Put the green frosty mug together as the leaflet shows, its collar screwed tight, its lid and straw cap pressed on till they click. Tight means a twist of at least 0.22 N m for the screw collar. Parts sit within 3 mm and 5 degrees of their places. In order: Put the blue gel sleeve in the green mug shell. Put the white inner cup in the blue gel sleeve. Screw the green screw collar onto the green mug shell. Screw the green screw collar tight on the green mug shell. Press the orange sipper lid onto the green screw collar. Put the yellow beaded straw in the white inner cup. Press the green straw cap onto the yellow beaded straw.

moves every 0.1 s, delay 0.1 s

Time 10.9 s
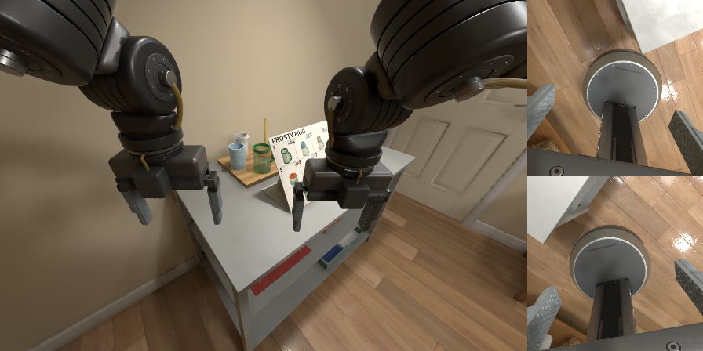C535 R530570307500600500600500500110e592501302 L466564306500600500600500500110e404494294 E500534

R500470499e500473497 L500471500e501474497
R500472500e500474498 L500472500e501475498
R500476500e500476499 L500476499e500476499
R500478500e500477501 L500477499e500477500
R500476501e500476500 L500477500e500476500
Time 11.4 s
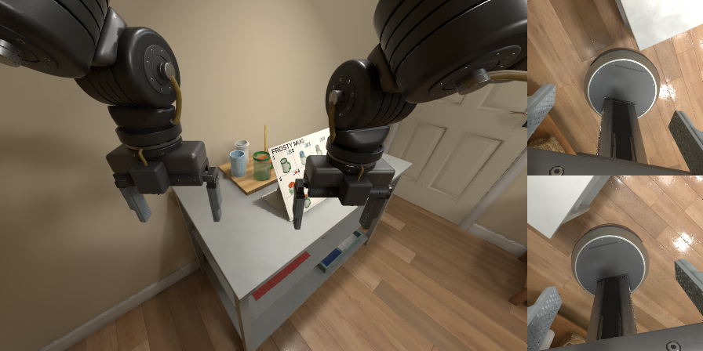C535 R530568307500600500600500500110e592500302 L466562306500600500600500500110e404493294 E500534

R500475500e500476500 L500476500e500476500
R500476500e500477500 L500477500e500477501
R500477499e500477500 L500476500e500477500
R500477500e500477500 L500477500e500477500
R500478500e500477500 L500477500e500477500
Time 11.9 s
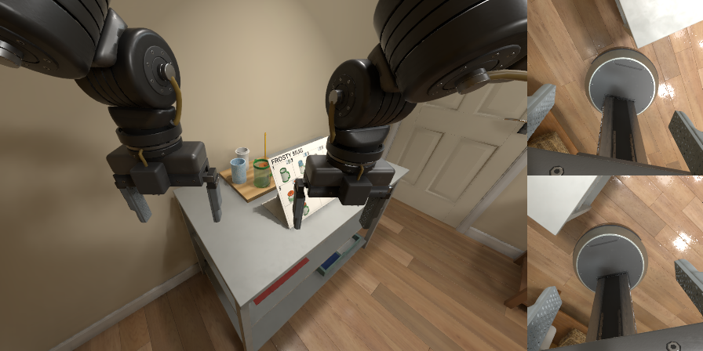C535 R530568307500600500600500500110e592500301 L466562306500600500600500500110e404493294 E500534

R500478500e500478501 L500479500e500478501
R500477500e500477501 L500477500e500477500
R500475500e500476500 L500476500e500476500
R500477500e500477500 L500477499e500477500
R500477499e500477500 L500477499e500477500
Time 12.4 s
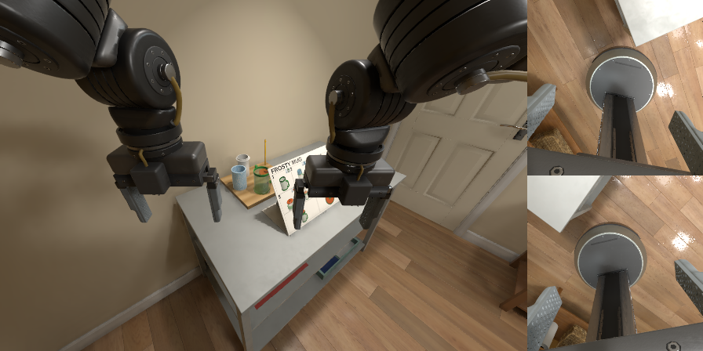C535 R530568307500600500600500500110e592500301 L466562306500600500600500500110e404493294 E500534

R500478500e500477500 L500477500e500477500
R500477500e500477500 L500477500e500477500
R500477500e500477500 L500477500e500477500
R500477500e500477500 L500477500e500477500
R500477500e500477500 L500477500e500477500
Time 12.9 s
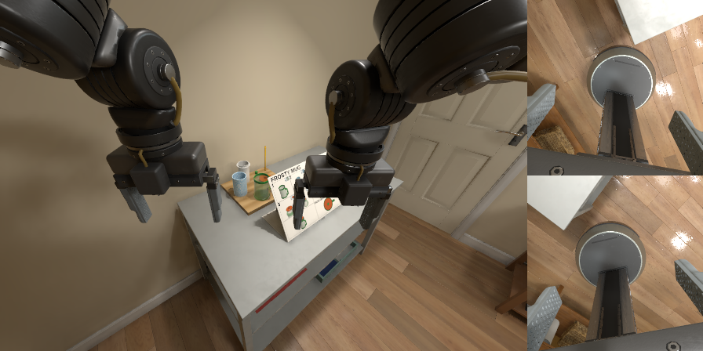C535 R530568307500600500600500500110e592500301 L466562306500600500600500500110e404493294 E500534

R500477500e500477500 L500477500e500477501
R500478500e500477501 L500478500e500477501
R500482500e500479503 L500482500e499479503
R500487500e500484503 L500487500e499484503
R500492500e500491502 L500492500e500490502
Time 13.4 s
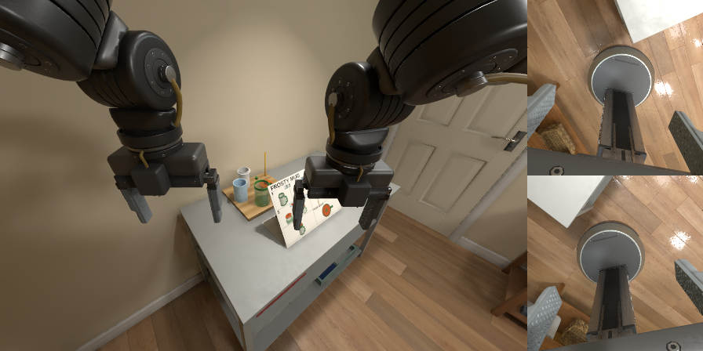C535 R530569307500600500600500500110e592500302 L466563306500600500600500500110e404493294 E500534

hold
hold
hold
B500500498
B500500493
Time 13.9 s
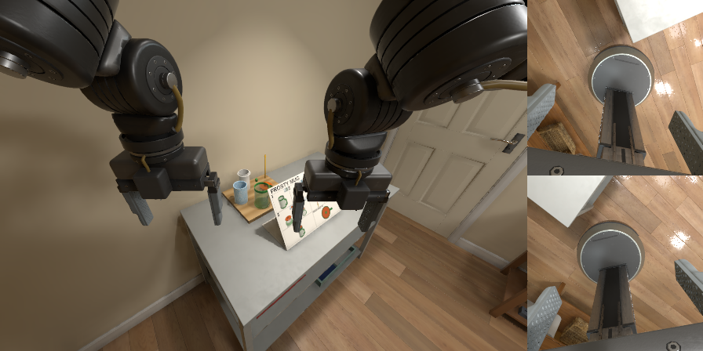C535 R530570307500600500600500500110e592501302 L466564306500600500600500500110e404494295 E500534

B500500483
B500500473
B500500463
R503500499 B500500455
L502499500 B500500446
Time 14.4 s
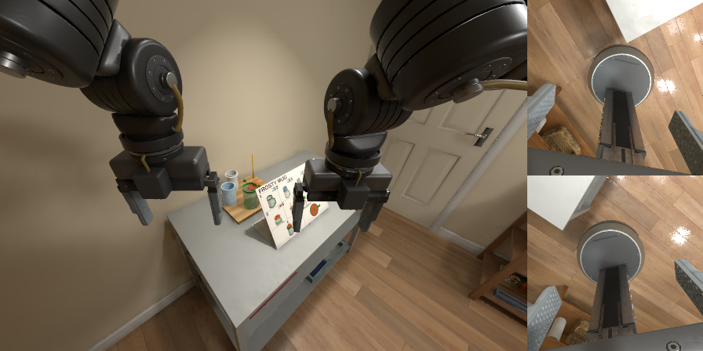C535 R530570307500600500600500500110e591501304 L466564306500600500600500500110e403494293 E500534

B500500439
B500500433
B500500427
B500500422
B500500418
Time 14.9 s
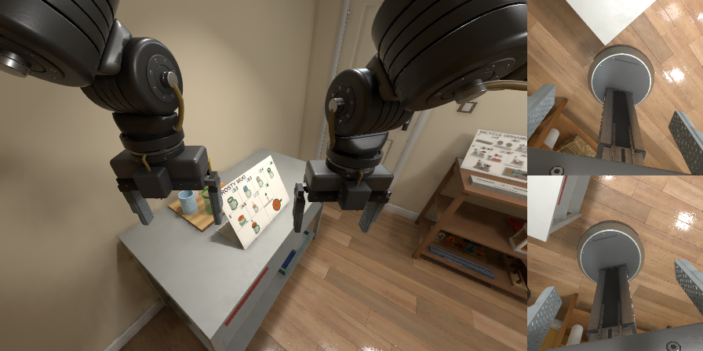C535 R531570307500600500600500500110e590501305 L466564306500600500600500500110e402494292 E500534

L501500499 B500500414
B500500414
B500500412
B500500414
R500499499 B500500415
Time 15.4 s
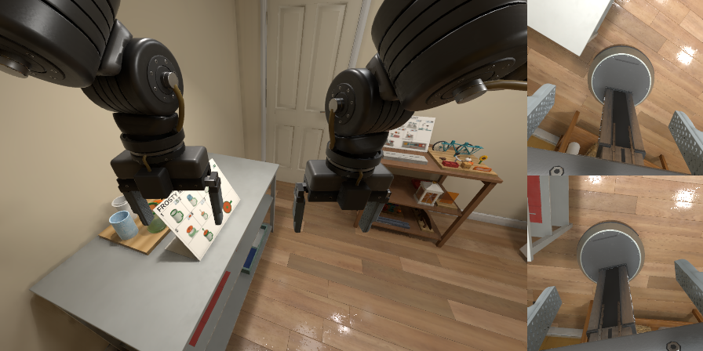C535 R531570307500600500600500500110e589501305 L466564306500600500600500500110e401494291 E500534

B500500420
B500500423
B500500427
B500500434
R499500500 B500500441
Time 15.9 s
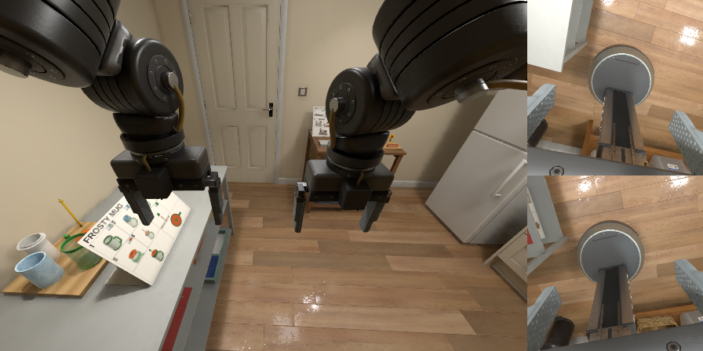C535 R531570307500600500600500500110e590501304 L466564306500600500600500500110e402494292 E500534

B500500449
B500500457
L498500500 B500500465
B500500476
B500500486
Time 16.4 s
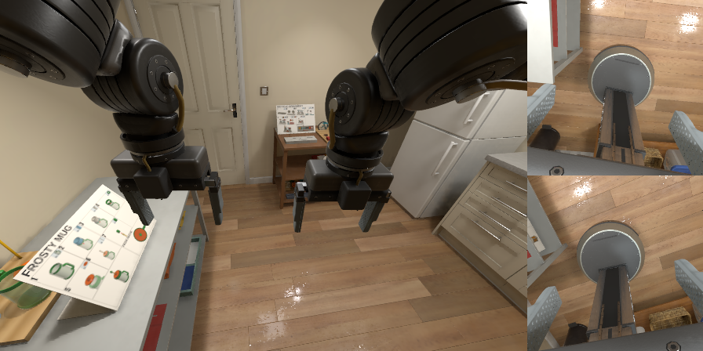C535 R530570307500600500600500500110e591501303 L466564306500600500600500500110e403494294 E500534

R498500500 L498500499 B501500495
B505500500
B511500504
B519500507
B527500510
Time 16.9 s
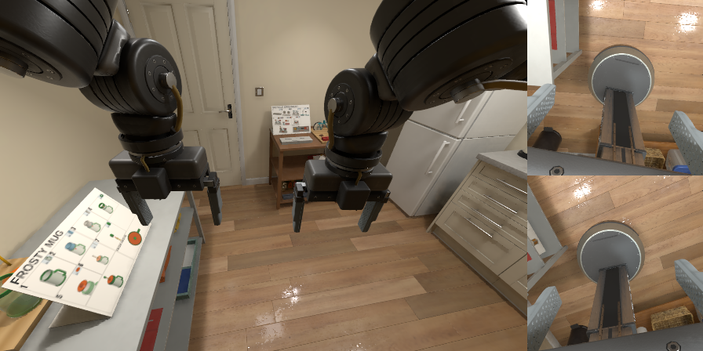C535 R530570307500600500600500500110e593501302 L466564306500600500600500500110e404494295 E500534

B535500512
B541501515
B548501517
B553501518
B559501518
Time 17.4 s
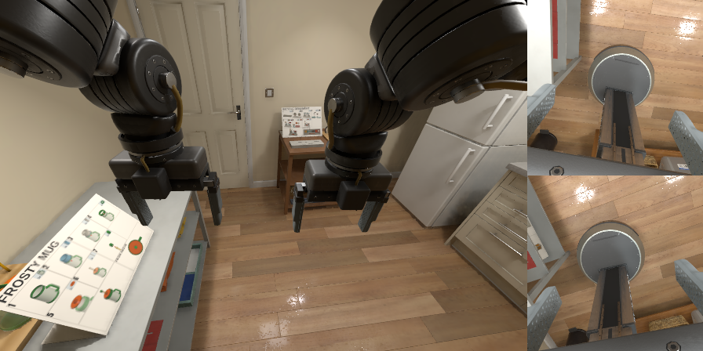C535 R530570307500600500600500500110e592501300 L466564306500600500600500500110e404494293 E500534

B564501521
B568501522
B571502524
R499500501 B574502525
B576502525
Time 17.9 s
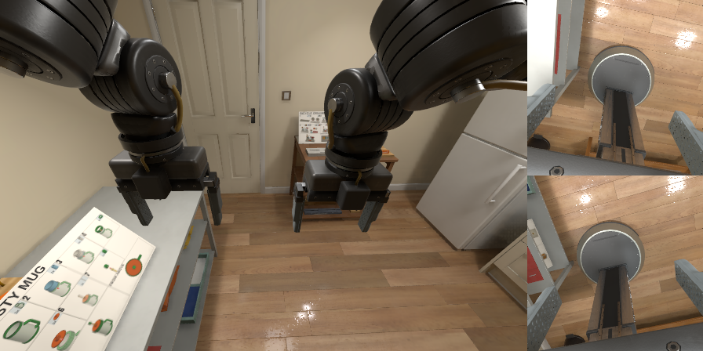C535 R530570307500600500600500500110e593501298 L466564306500600500600500500110e404494292 E500534

B577502524
B577502525
B575502524
B575502525
B572502523
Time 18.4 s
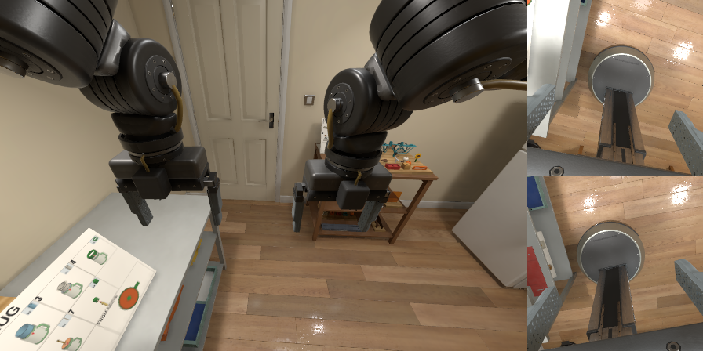C535 R530570307500600500600500500110e593501297 L466564306500600500600500500110e404494291 E500534

B570502522
B566501521
B561501519
B558501519
B551501518
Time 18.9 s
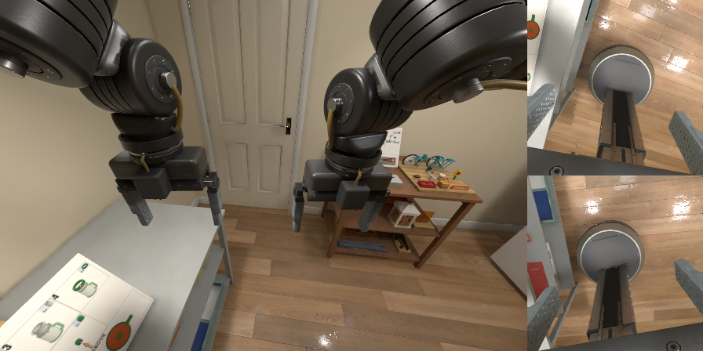C535 R530570307500600500600500500110e593501298 L466564306500600500600500500110e404494292 E500534

B545501515
B537501512
B531501510
B524500507
B516500504
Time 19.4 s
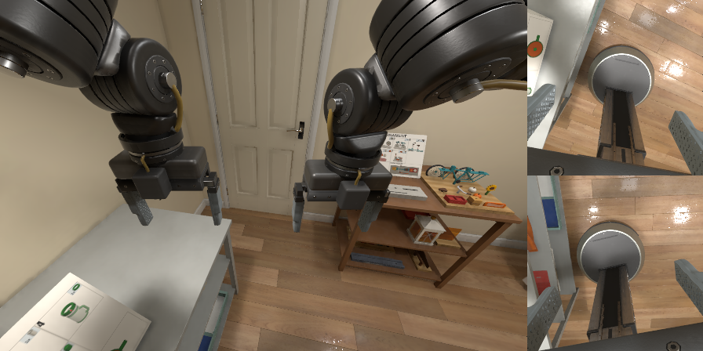C535 R530570307500600500600500500110e593501300 L466564306500600500600500500110e404494293 E500534

B509500503
B503500503
B500500506
B499500512
B499500518
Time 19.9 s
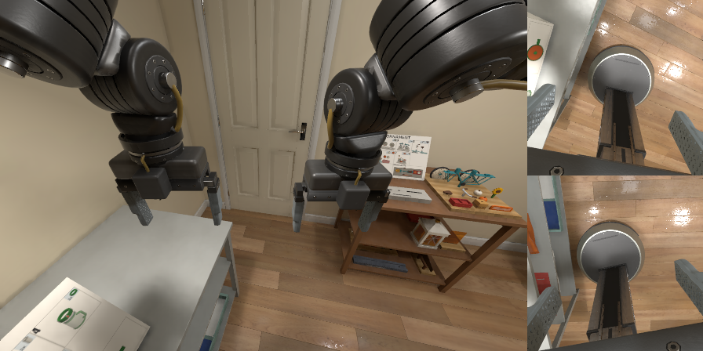C535 R530570307500600500600500500110e592501302 L466564306500600500600500500110e404494295 E500534

B500500522
B500500526
B500500532
B500500537
B500500541
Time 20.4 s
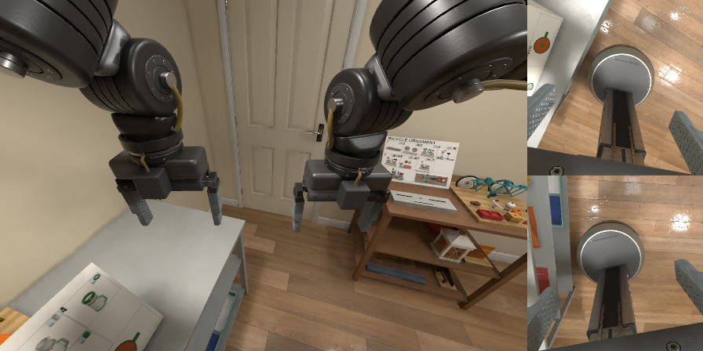C535 R530570307500600500600500500110e593501301 L466564306500600500600500500110e405494296 E500534

B500500545
R499500500 L499500500 B500500550
B500500555
L499500500 B500500558
B500500562
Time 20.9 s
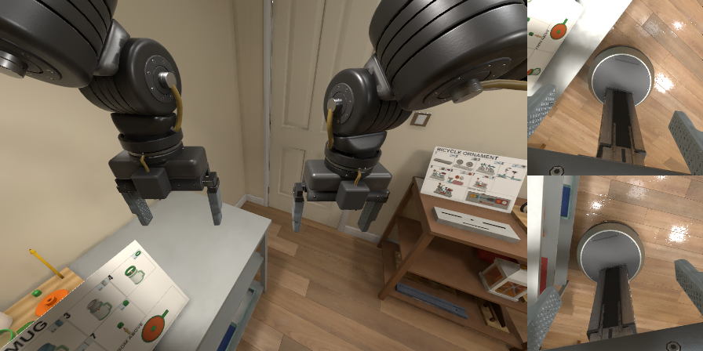C535 R530570307500600500600500500110e594501300 L466564306500600500600500500110e405494296 E500534

R499499499 B500500566
B500500570
B500500575
B500500577
R499500500 B500500579
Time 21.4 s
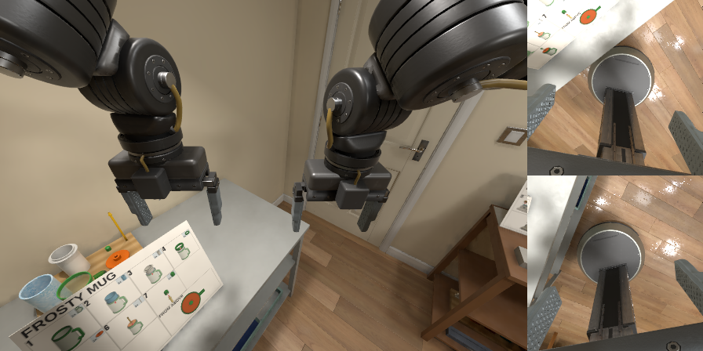C535 R530570307500600500600500500110e594501300 L466564306500600500600500500110e405494297 E500534

L499500499 B500500582
B499500584
B499500586
B500500588
B500500591
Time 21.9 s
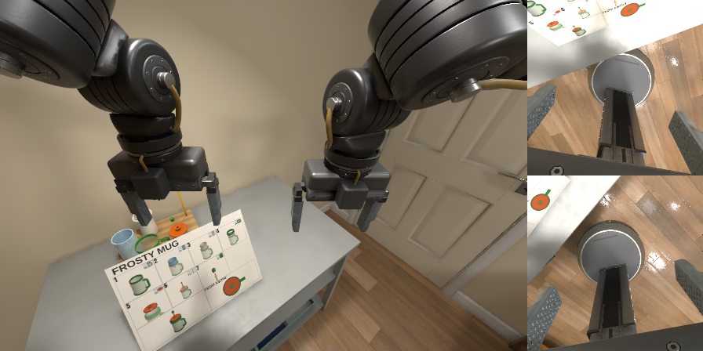C535 R530570307500600500600500500110e594501299 L465564306500600500600500500110e406494297 E500534

B500500591
B500500592
B500500593
B500500592
B500500593
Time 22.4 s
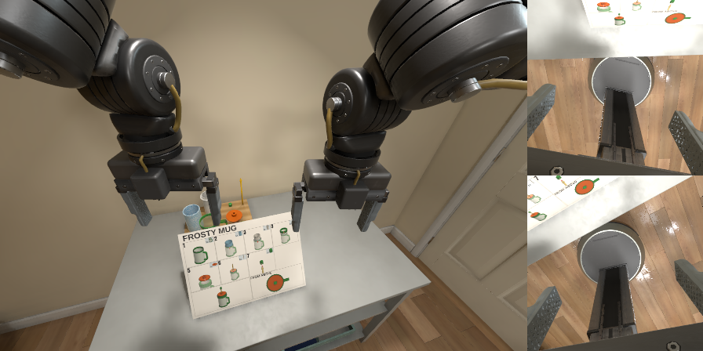C535 R530570307500600500600500500110e595501299 L465564306500600500600500500110e406494297 E500534

B500500592
B500500592
B500500590
B500500588
B500500587
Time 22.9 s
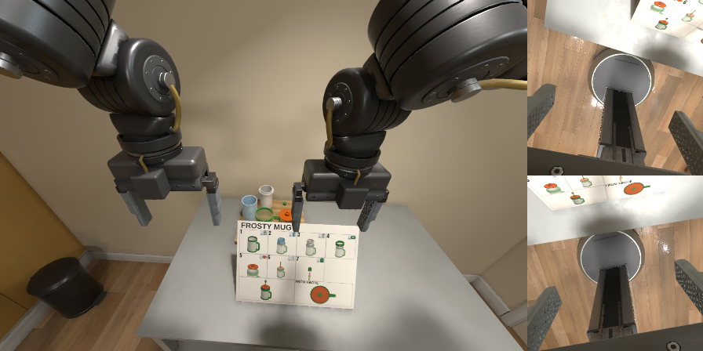C535 R530570307500600500600500500110e595501299 L465564306500600500600500500110e406494297 E500534

B500500586
B500500584
B500500581
B500501578
B500501574
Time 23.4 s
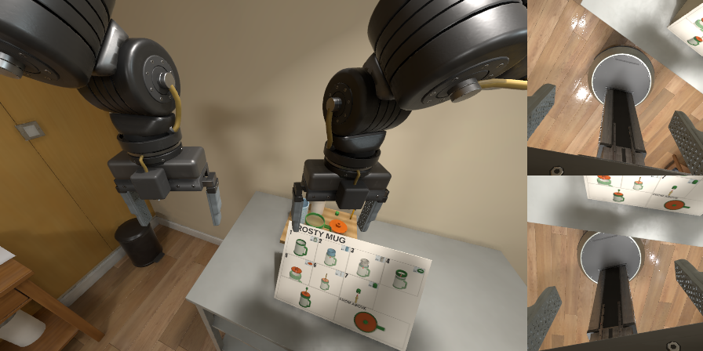C535 R530570307500600500600500500110e594501300 L465564306500600500600500500110e405494297 E500534

B500501572
B500501568
B500501564
B500501561
B499501558
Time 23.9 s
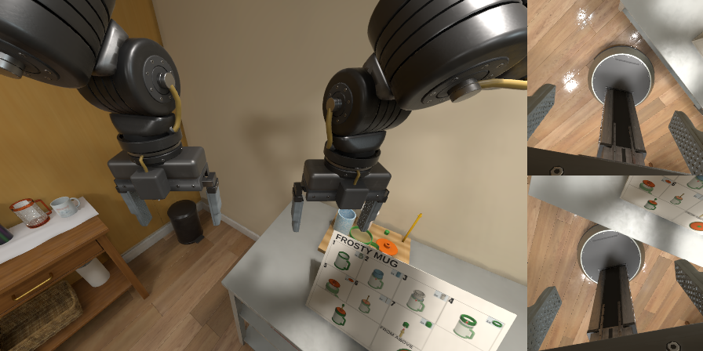C535 R530570307500600500600500500110e594501300 L465564306500600500600500500110e405494297 E500534

B499501552
R501500499 L501499500 B500501548
B500501543
B500501538
B500501533
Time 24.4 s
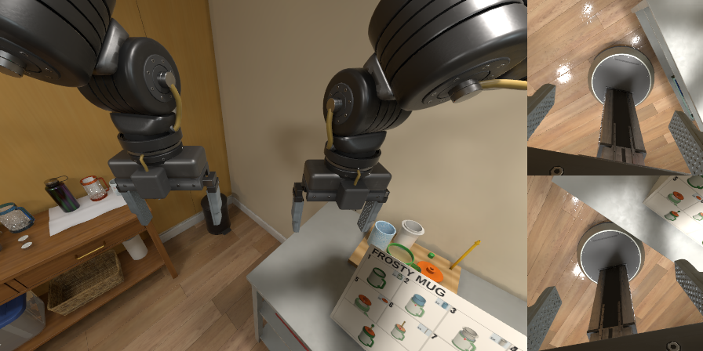C535 R530570307500600500600500500110e593501301 L466564306500600500600500500110e405494296 E500534

B500501528
B499501523
L501500499 B499501518
R502500499 L502500499 B500501513
B500501507
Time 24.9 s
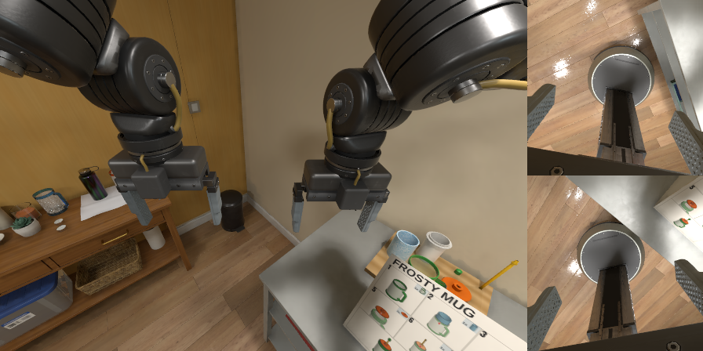C535 R530570307500600500600500500110e592501302 L466564306500600500600500500110e404494295 E500534

L501500501
hold
hold
hold
hold
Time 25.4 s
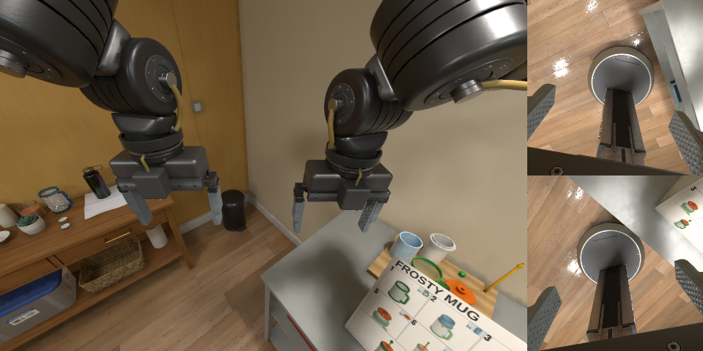C535 R530570307500600500600500500110e592501302 L466564306500600500600500500110e404494295 E500534

hold
hold
B500500500
E488501
E464503
E431506
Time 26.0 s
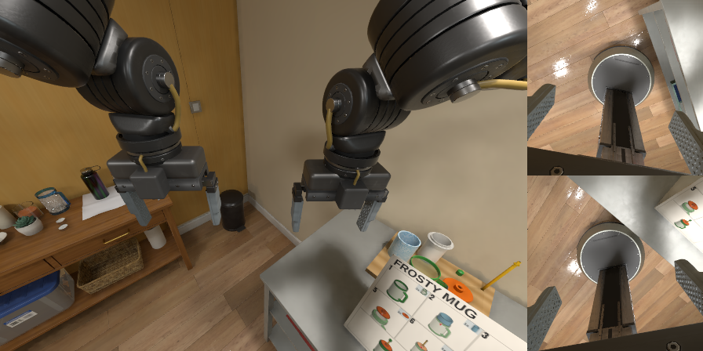C535 R529570308500600500600500502110e591501304 L464564306500600500600500502110e402494293 E499534

E397509
E370512
E353513
E348514
E356513
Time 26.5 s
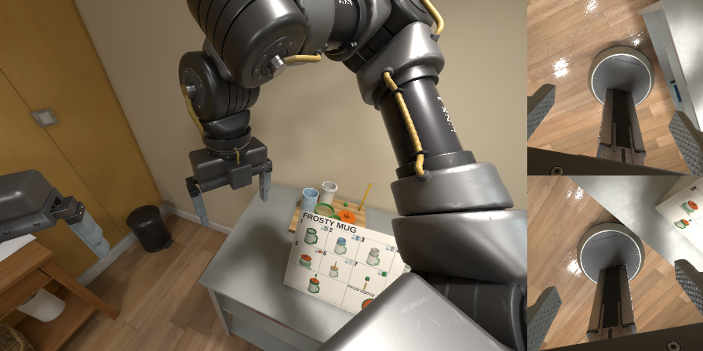C538 R481569311500600500583500556110e534500342 L428563274500600500583500556110e383493229 E465537

E376511
E406508
E443505
hold
hold
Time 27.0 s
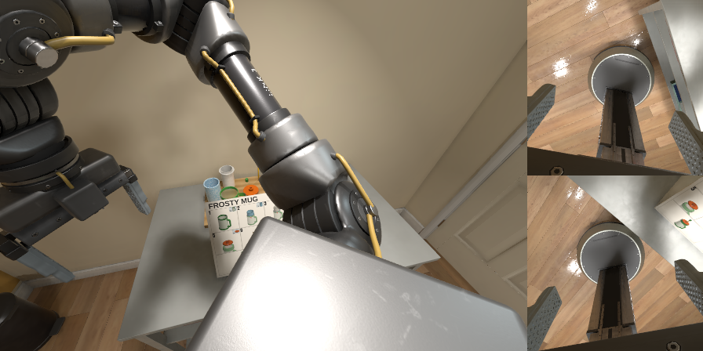C541 R440568289500600500542500591110e470499344 L414562230500600500542500591110e399491169 E434540

hold
hold
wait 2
R499503510500508500460e510496506
R498508522500516500460e520493512
R497514541500525500460e533491519
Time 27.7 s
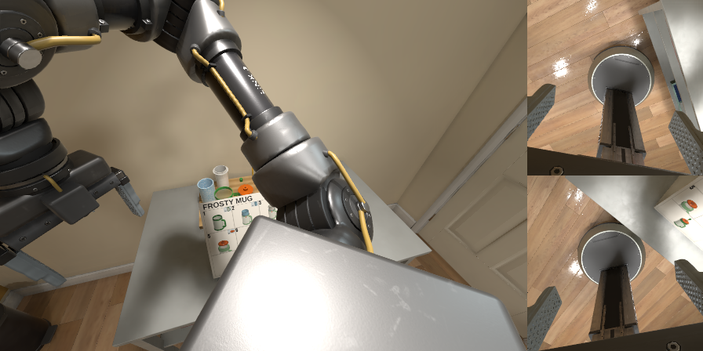C541 R439569290500600500545500589110e469498344 L414562229500600500540500592110e401491167 E433540

R497519554500532500500e540491522
R496522564500542501460e541494522
R495523567500551501460e535499522
R495523565500557501464e525510525
R495523561500559500500e517519526
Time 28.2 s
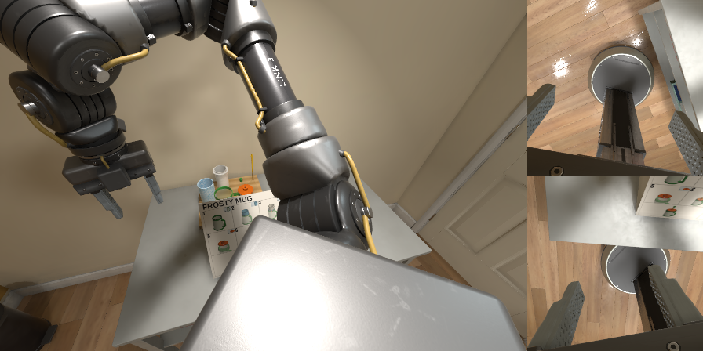C541 R437578317500600500590500544056e485496353 L414561229500600500540500592110e400491167 E433540

R495523558500559500500e512524526
R495523557501560500500e510525523
R496521554501559500500e508524521
R496522552501559500500e507524519
R496521551501559500500e505523517
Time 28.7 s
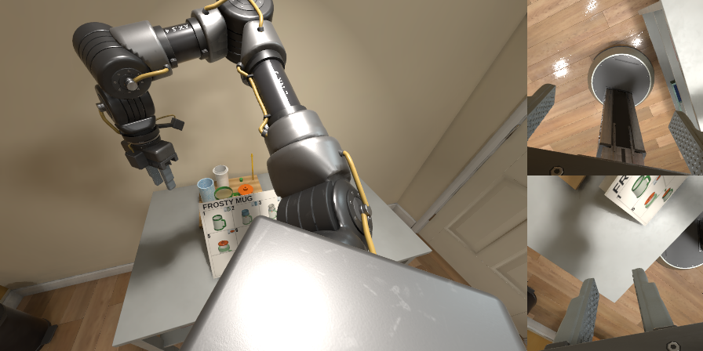C541 R435589344500600499587499450034e492506365 L414561229500600500540500592110e401491167 E433540

R496522551501559500500e504522515
R495522551501559500500e502522513
R495523551501560500500e501523512
R495524551501559500500e498524511
R496526552501560500500e496523509
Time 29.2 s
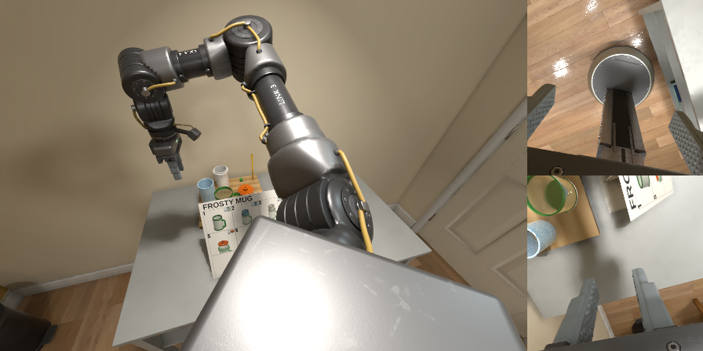C541 R434600368500600499508499400034e494517372 L414562229500600500540500592110e400491167 E433540

R495528554501560500500
R495530555501560500500
R495533557501559500500
R495537559501558500500
R494543559501554501500
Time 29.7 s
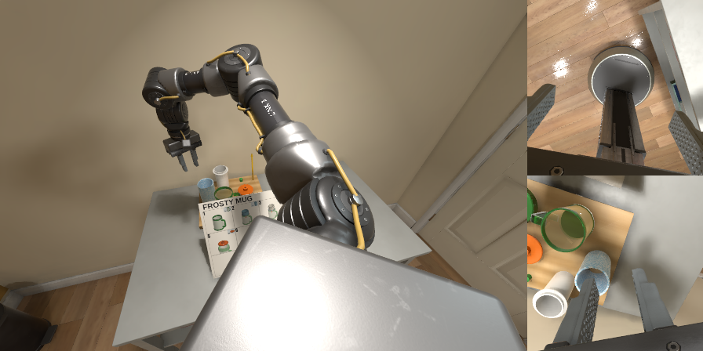C541 R432614394500600499422500438034e489529375 L414562229500600500540500592110e400491167 E433540

R494547555501547501500
R495552545501534500500
R496553532501520500500
R497545517
R498532507
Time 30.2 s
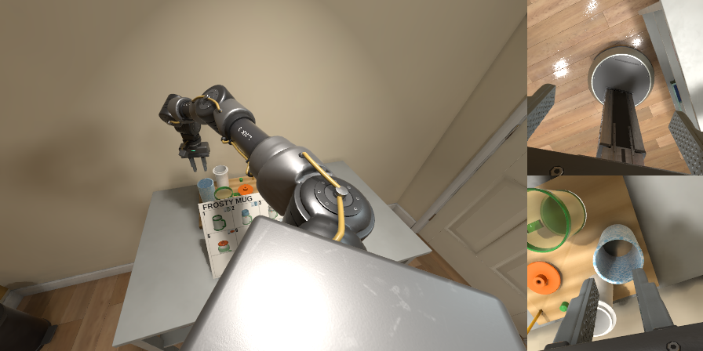C541 R431637416501600500400501492034e473550372 L414562229500600500540500592110e401491167 E433540

R498517501500500501500
hold
hold
hold
hold
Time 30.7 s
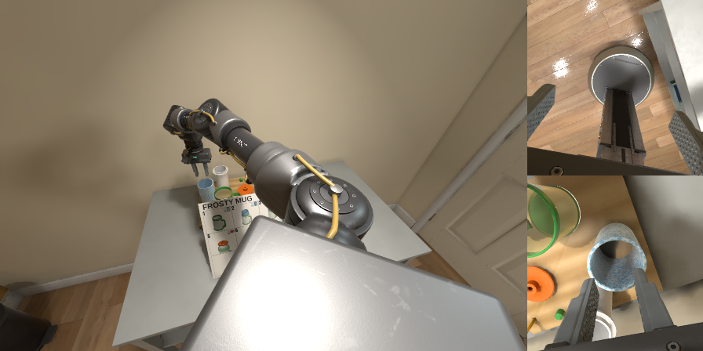C541 R430643417500600500400500492034e470557370 L414562229500600500540500592110e400491167 E433540

hold
R500507501
R500514503
R500521505
R499523505
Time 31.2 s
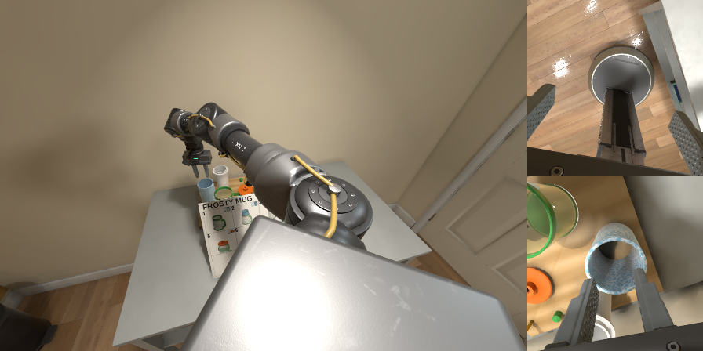C541 R430646418500600500400500492034e468560369 L414562229500600500540500592110e400491167 E433540

R499524504
R499524503
R500523501
R500523500
R500518500
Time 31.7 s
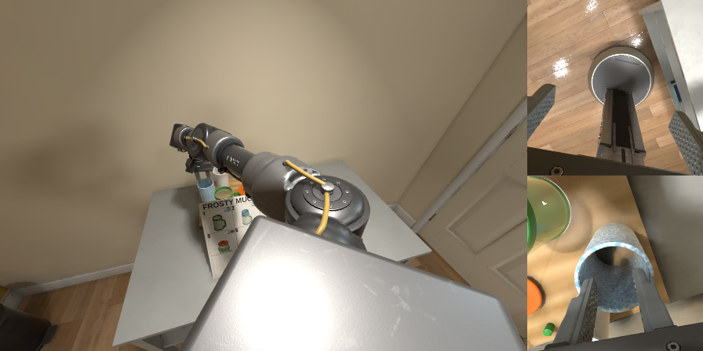C541 R430657419500600500400500492034e464571365 L414562229500600500540500592110e401491167 E433540

R500513500500499500517
R500506501501496500500
R500503500500493500500
R500500500500494500500
hold
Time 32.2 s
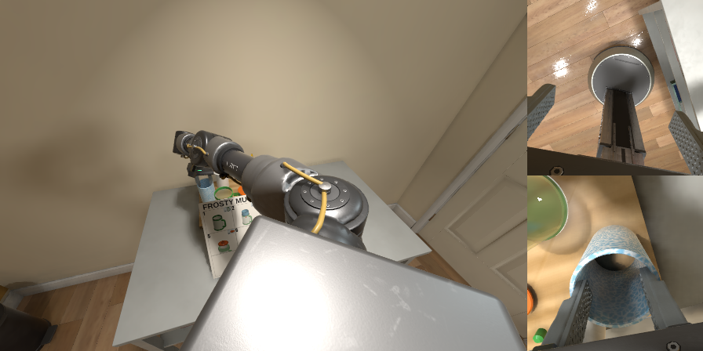C541 R430662419500600500401500487047e464575364 L414562229500600500540500592110e400491167 E433540

hold
R500490500500507500500
R500478500500516500500
R500463500501531500500
R502455499500542500500
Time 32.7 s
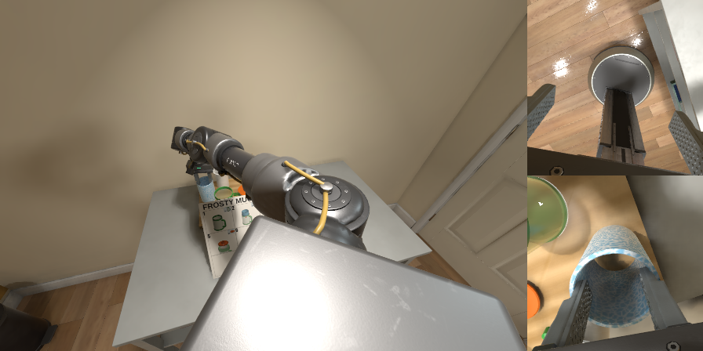C541 R430657419500600500400500498047e464573364 L414562229500600500540500592110e401491167 E433540

R504452497500552500500e503469506
R506454495499556500500e517459516
R510457492500557500500e537453526
R515460490500557500500e547454528
R520463486500558500500e552459526
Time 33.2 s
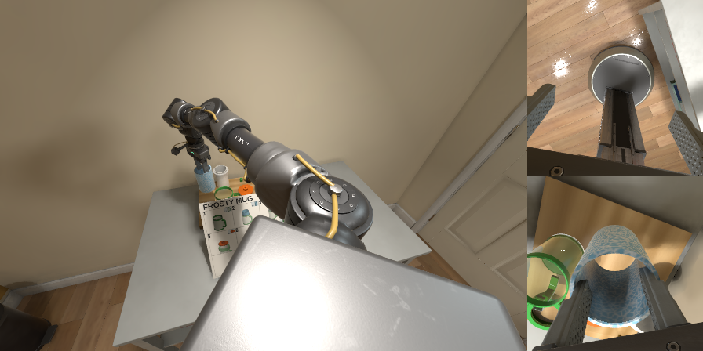C541 R433637418500600501433500574047e470557370 L414562229500600500540500592110e401492167 E433540

R525469482499557500500e552467521
R530473478499557500500e554472518
R535479474499557500500e557478516
R539492472499551500500e558490514
R539504472499543500500e554503512
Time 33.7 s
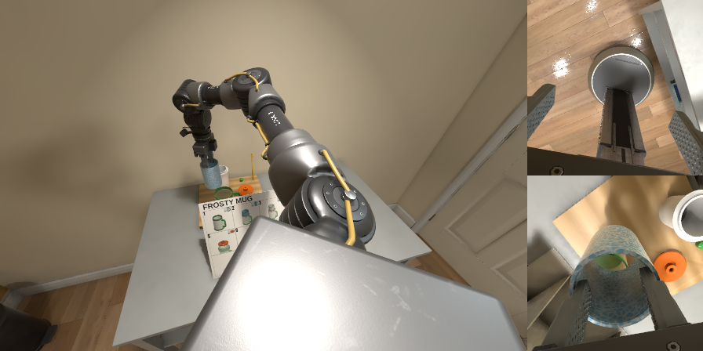C541 R446624408500600501520499598047e496541380 L414562229500600500540500592110e401491167 E433540

R529514480499527500500e536509508
R515518490
R504514496
hold
R499500499500500500500
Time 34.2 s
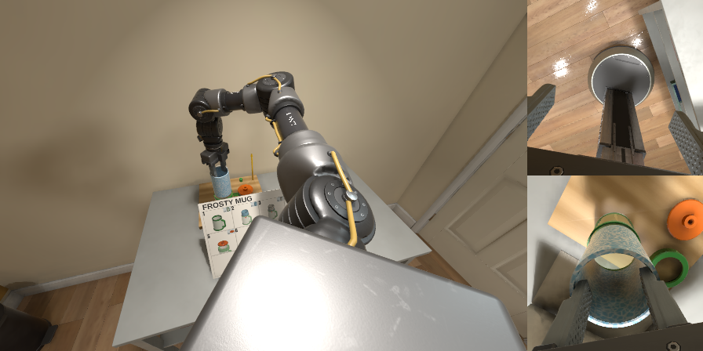C541 R455629401500600500549500587047e510544383 L414562229500600500540500592110e400491167 E433540

hold
hold
R501500500
R501502499501500500500
R501503499
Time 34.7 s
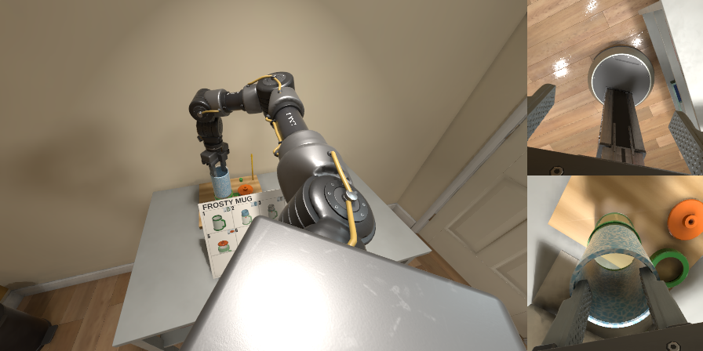C541 R455629401500600500549500587047e510544384 L414562229500600500540500592110e400492167 E433540

R501503498
R501503499
R501503499
R501503500
hold
